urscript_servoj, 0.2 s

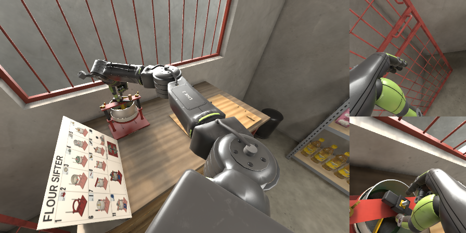R joints 94 35 -96 51 59 -77 74, 676 -400 237, 0 -1 -100, 60 -80 1, 26, tips 15 18 124, 15 76 126, 6 43 74, -10 40 66, -21 40 59. L joints 83 77 -38 125 83 -106 51, 375 344 415, 1 0 -100, -98 -17 -1, 96, tips 15 12 123, 21 -106 124, 4 -106 125, -13 -107 122, -28 -104 102. Torso joints 465. Base. Head -56 42. Camera 71 -69 641, 42 -61 -67, -82 -57 0
servoj([1.6346, 0.6093, -1.6809, 0.8932, 1.0263, -1.3365, 1.2972]) # right
rq_move(186) # right
set_thumb([0.015, 0.018, 0.124]) # right
set_index([0.015, 0.076, 0.126]) # right
set_middle([0.006, 0.043, 0.074]) # right
set_ring([-0.010, 0.040, 0.066]) # right
set_little([-0.021, 0.040, 0.059]) # right
servoj([1.4540, 1.3439, -0.6690, 2.1892, 1.4477, -1.8511, 0.8895]) # left
rq_move(0) # left
set_thumb([0.015, 0.012, 0.123]) # left
set_index([0.021, -0.106, 0.124]) # left
set_middle([0.004, -0.106, 0.125]) # left
set_ring([-0.013, -0.107, 0.122]) # left
set_little([-0.028, -0.104, 0.102]) # left
set_torso([0.465])
set_base([0.000, 0.000, 0.0000])
set_head([-0.9695, 0.7324])

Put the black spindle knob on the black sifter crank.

servoj([1.7114, 0.6006, -1.6918, 0.8733, 1.0657, -1.3840, 1.2466]) # right
set_thumb([0.015, 0.019, 0.124]) # right
set_index([0.015, 0.075, 0.125]) # right
set_middle([0.006, 0.044, 0.074]) # right
set_little([-0.022, 0.040, 0.058]) # right
servoj([1.4576, 1.3412, -0.6679, 2.1869, 1.4487, -1.8557, 0.8889]) # left
set_torso([0.464])
set_base([0.000, 0.000, -0.0005])
set_head([-0.9707, 0.7324])
